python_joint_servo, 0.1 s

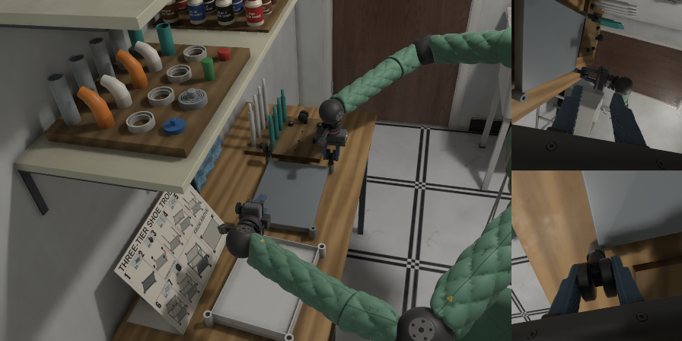R joints 58 44 -76 104 66 -86 147, 729 -191 81, 0 0 -100, 100 2 0, 35. L joints 50 52 -54 84 -42 63 8, 847 270 251, 5 -96 -28, 1 -28 96, 35. Torso joints 780. Base. Camera 447 1259 1298, 29 -70 -65, -95 -30 -10
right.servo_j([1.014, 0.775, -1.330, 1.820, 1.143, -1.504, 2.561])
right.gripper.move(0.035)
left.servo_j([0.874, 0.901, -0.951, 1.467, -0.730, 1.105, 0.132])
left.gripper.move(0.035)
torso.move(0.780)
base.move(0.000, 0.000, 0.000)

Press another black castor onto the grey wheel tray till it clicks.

right.servo_j([1.013, 0.775, -1.330, 1.821, 1.142, -1.503, 2.562])
right.gripper.move(0.025)
left.servo_j([0.873, 0.902, -0.951, 1.469, -0.730, 1.104, 0.132])
